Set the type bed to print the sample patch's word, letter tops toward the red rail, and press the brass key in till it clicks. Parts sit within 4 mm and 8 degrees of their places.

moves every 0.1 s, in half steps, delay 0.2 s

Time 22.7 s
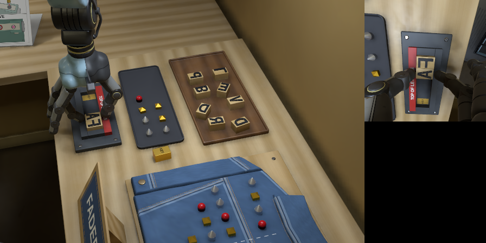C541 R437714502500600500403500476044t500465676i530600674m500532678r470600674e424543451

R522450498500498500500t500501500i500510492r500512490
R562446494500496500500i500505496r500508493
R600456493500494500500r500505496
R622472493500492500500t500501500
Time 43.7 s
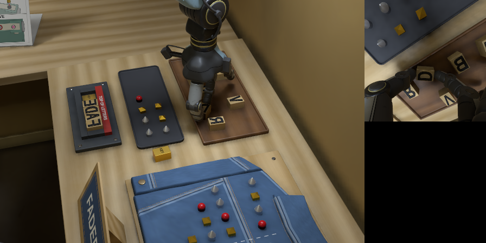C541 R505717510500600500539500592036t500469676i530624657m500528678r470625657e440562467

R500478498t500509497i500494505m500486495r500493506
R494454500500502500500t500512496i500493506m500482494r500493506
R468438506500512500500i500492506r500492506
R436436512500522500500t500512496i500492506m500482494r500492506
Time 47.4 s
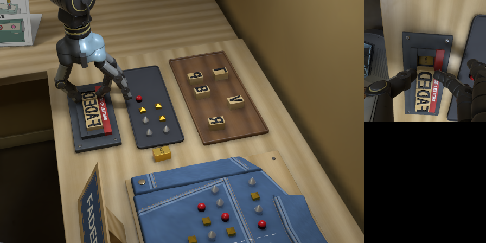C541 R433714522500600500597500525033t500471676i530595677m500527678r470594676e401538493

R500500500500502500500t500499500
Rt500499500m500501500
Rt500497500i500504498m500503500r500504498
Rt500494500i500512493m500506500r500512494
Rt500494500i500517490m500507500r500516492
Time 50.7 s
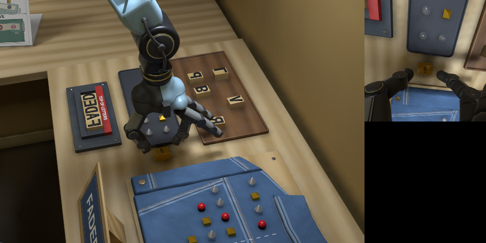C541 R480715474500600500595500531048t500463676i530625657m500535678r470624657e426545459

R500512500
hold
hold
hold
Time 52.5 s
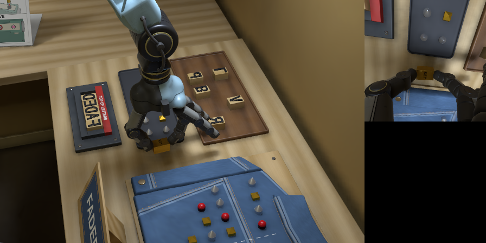C541 R477709477500600500595500531033t500471675i530616664m500527678r470616664e418539460

R411482597500504502500i500492505r500492505
R411492599500504500500i500492505r500492505
R409498599500504500500i500492505r500492505
R409498599500504502500
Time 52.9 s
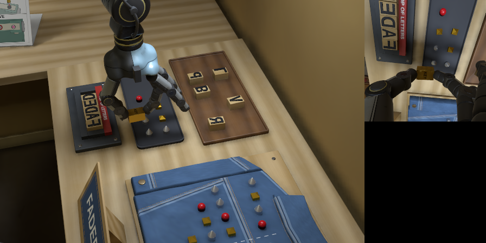C541 R461702495500600500596500529032t500471676i530606670m500527678r470606671e406533471

R411500597500504502500
R415506593
R421514587500502500500
R432524576500502500500
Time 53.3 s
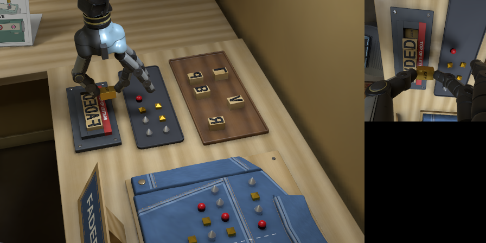C541 R443702516500600500597500526032t500471676i530600675m500527678r470600675e397532484

R458536546
R484542518
R500530500
R502514498
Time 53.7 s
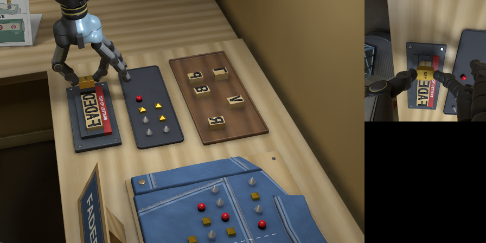C541 R431708529501600499597500525032t500471676i530600675m500527678r470599675e395536495

R500504498
hold
hold
hold
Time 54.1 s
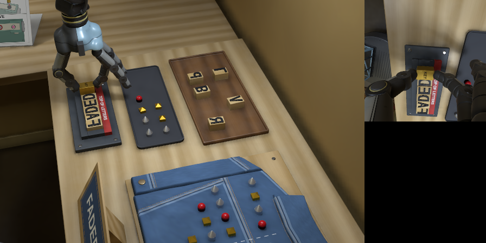C541 R431711529500600500597500525032t500471676i530600675m500527678r470599675e397537495

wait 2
R502500496
R504502492
R504504492
R502504496
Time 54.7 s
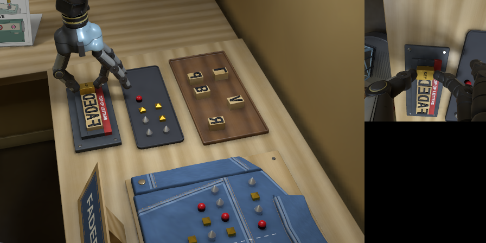C541 R432712528500600500597500525032t500471676i530600675m500527678r470599675e397537495

R500506500
R500510500
R500508500
R500504502
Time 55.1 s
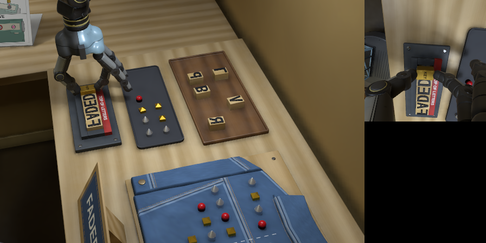C541 R432713528500600500597500525032t500471676i530600675m500527678r470599675e399538496

hold
R498500500
hold
hold
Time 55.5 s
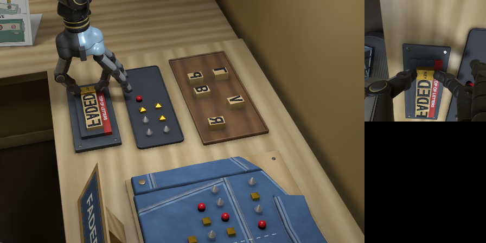C541 R432714528500600500597500525032t500471676i530600675m500527678r470599675e399539496

R500500500t500509497m500486496
Rt500503499m500495499
Rt500499500m500501500
hold
Rt500499500
Rt500499500m500501500
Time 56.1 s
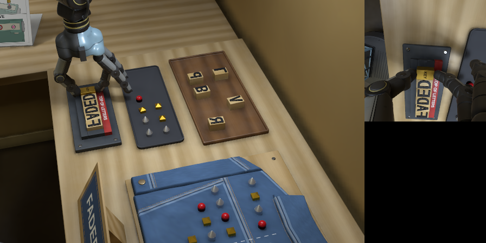C541 R432714528500600500597500525036t500469676i530600675m500528678r470599675e399539496

Rt500497500m500503500
Rt500494500i500508495m500506500r500508495
Ri500514491r500515491
Ri500515490r500519487
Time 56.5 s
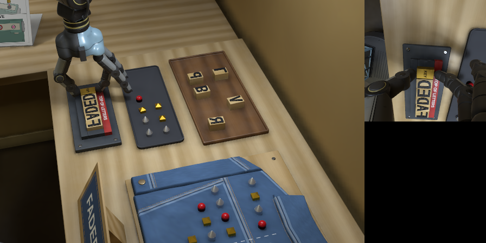C541 R432714528500600500597500525041t500467676i530601674m500531678r470601674e399539496

R502496500i500515489m500501500
R508480502i500512491r500509492
R518466504i500508493r500509492
R538476510i500504496r500509492
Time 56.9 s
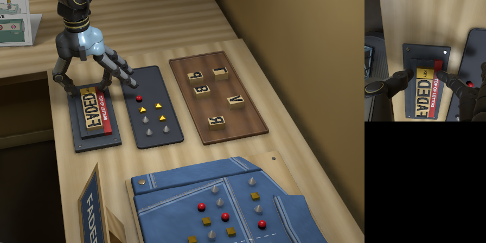C541 R432713528500600500597500525048t500463676i530620661m500535678r470616664e398538496

R550498512i500501499r500508493
R538522510i500503497r500505496
R516528504i500503497r500504496
R500530500i500505496r500501499
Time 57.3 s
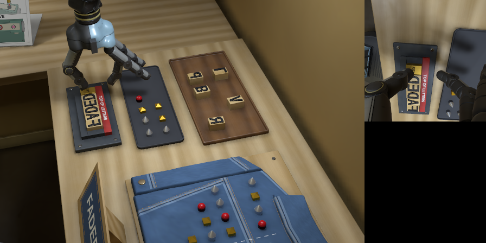C541 R440711530500600499597500525048t500463676i530621661m500535678r470623658e401539495

R500534500i500503497
R500536500502502498500
Rt500499502i500505496
Rt500499503i500505496
